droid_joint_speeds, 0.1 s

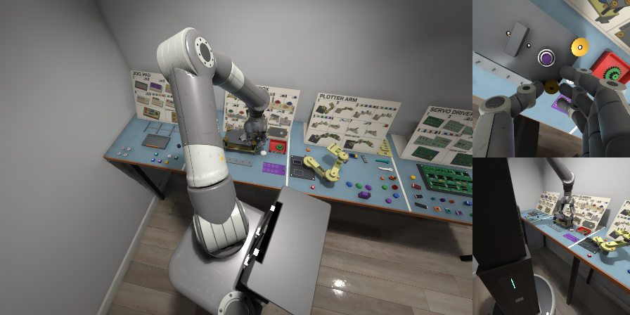R joints 45 43 -42 111 29 47 13, 154 -504 116, -3 -2 -100, -72 -69 4, 23, tips 0 -24 176, 30 22 178, 0 23 178, -30 22 178. Torso joints 865. Base. Head -64 56. Camera -30 93 873, 25 -50 -83, -90 -44 0

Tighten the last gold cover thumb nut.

[0.00, 0.00, 0.00, 0.01, 0.00, 0.00, 0.00, 0.96, 0.000, 0.014, 0.000, 0.000, -0.015, 0.000, 0.000, 0.000, 0.000, 0.000, -0.013, 0.000, 0.000, 0.000, 0.000, 0.00, 0.00, 0.00]
